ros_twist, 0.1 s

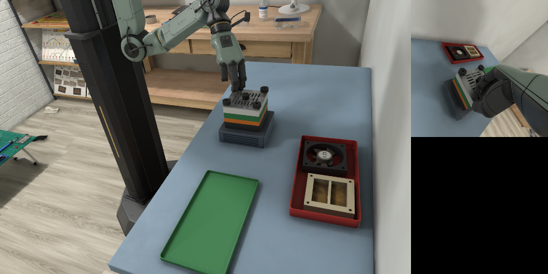R 458 -16 151, 0 0 -100, 64 -77 0, 17, tips 19 38 149, 31 74 150, 8 74 149, -13 52 68. Camera 876 -818 623, -46 66 -60, 86 50 -12

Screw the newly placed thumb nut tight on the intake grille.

twist: {linear: {x: 0.005, y: 0.002, z: 0.004}, angular: {x: 0.03, y: 0.01, z: 0.67}}
gripper: {position: 0.018}
thumb: {thumb_x: 0.000, thumb_y: 0.000, thumb_z: 0.000}
index: {index_x: 0.000, index_y: 0.000, index_z: 0.000}
middle: {middle_x: 0.000, middle_y: 0.000, middle_z: 0.000}
ring: {ring_x: 0.000, ring_y: 0.000, ring_z: 0.000}
